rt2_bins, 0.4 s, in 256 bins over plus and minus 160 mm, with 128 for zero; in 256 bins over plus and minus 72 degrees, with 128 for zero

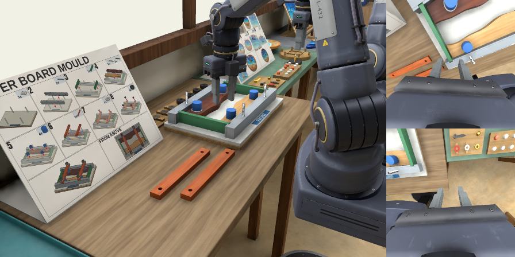R 331 -424 192, 0 0 -100, 0 -100 0, 36. L 413 21 130, 0 0 -100, -51 -86 0, 39. Base. Camera 5 892 515, 45 -77 -45, -86 -50 0

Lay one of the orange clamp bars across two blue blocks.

0 128 128 128 128 128 128 171 129 199 128 128 128 85 164 128 128 128
